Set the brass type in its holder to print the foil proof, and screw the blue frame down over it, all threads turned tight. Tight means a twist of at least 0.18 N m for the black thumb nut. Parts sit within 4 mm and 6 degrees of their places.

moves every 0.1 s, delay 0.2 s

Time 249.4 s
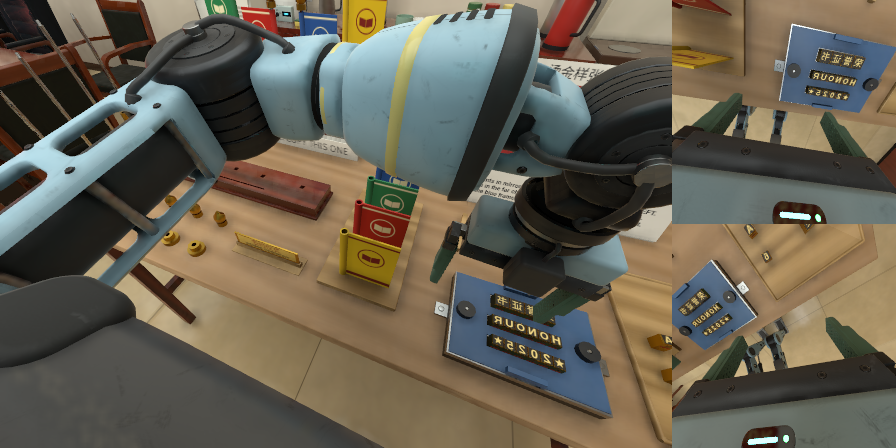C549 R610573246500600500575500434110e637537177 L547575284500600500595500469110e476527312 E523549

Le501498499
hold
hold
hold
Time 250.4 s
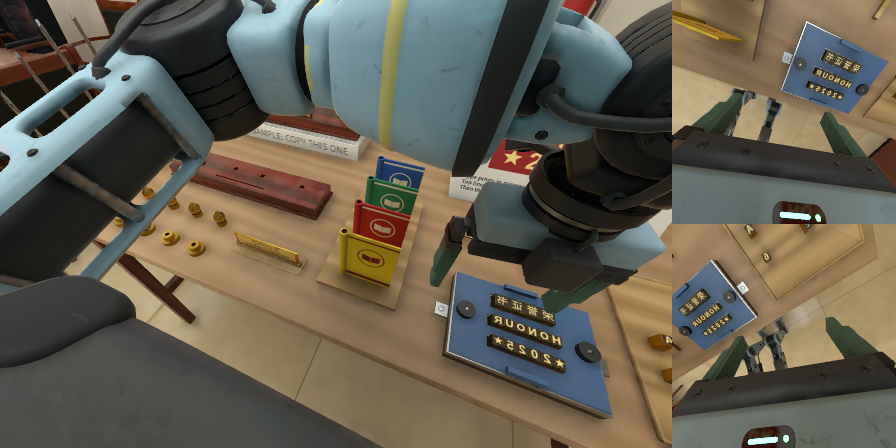C549 R610573246500600500575500434110e637537177 L547573283500600500597500474110e476525311 E523549

done
